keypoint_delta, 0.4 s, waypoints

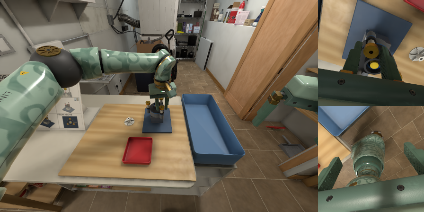R 310 210 156, 0 100 0, 88 0 -47, 110. L 13 341 388, 0 100 1, -99 0 -15, 31. Camera 495, 0 65 76, 100 0 0

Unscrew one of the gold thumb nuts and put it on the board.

R500500500 L499500500514500509489500488
